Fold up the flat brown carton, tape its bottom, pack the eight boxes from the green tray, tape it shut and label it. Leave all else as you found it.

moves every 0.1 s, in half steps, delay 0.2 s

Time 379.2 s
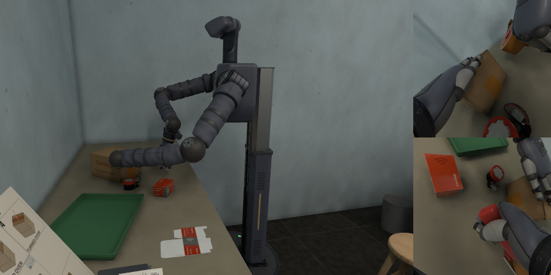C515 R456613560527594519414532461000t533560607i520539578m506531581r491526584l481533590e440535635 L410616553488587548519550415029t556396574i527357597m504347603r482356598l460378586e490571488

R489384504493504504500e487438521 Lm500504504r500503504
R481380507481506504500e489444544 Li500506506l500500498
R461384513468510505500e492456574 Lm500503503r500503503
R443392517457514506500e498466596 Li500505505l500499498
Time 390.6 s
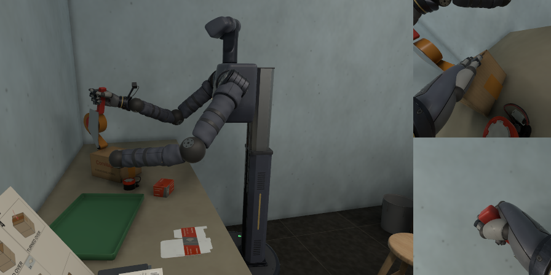C515 R372531565448498415423458548000t534565605i519539577m505534577r492524575l481527575e459572654 L410616553489587548519549415029t556396574i526356597m504347602r482356597l460377585e490571488

R535508480510500517500e519520493 Lr500502504
R535508480510500517500e518520492 Li500506506r500503505l500501502
R535508480510500517500e518518494 Lm501504504
R536508479508498518500e516516495
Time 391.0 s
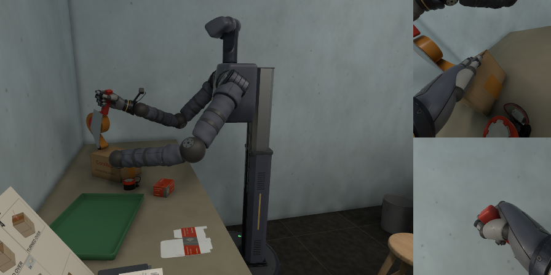C515 R380533561449497414429446545000t534565605i519539577m505534577r492524575l481527575e464577652 L410616553489587548519549415030t556396574i527356597m504346602r483355597l460377584e490571488

R536508479508498518500e517514497 Li500506507l500501501
R533510481510500517500e515510498 Lm500503503l500501501
R528514484510500513500e512508500 Lr499503503
R521518488508498509500e508508502 Ll500501500
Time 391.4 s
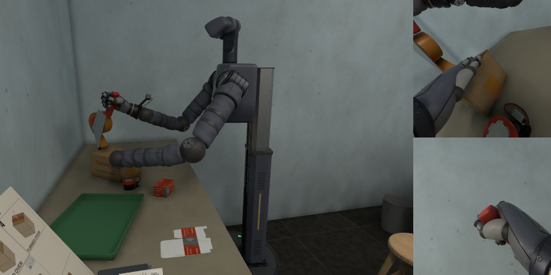C515 R388535557449495414436435541000t534565605i519539577m505534577r492524575l481527575e468580651 L410616553488587548519549415029t556396574i527356597m505347602r483355598l460377585e490571488

R516520491504498507500e508506502 Li500507507
R510522494503500505500e506504503 Ll500502501
R512522493505500504500 Li500507506l501502502
R516522491504500502500 Li501506506
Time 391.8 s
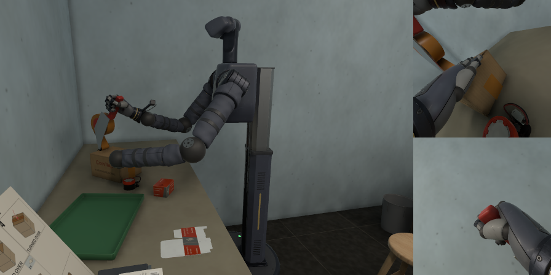C515 R392538555450495414439431539000t534565605i519539577m505534577r492524575l481527575e470582651 L410616553489587548519549415029t556396574i527356597m504347602r482355597l460377584e490571488

R521518485 Li501506506
R528514481
R535508477
R528506481 L502506496
